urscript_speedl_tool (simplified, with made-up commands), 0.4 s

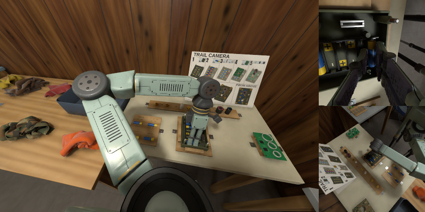R 150 450 225, -6 94 -34, -16 -34 -93, 13. Base. Camera 490, 0 71 70, 100 0 0

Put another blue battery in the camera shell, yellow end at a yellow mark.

speedl(in_tool([-0.001, 0.012, -0.032, 0.01, 0.00, -0.04]), a=5)
rq_move(195)
set_base([0.000, 0.000, 0.000])
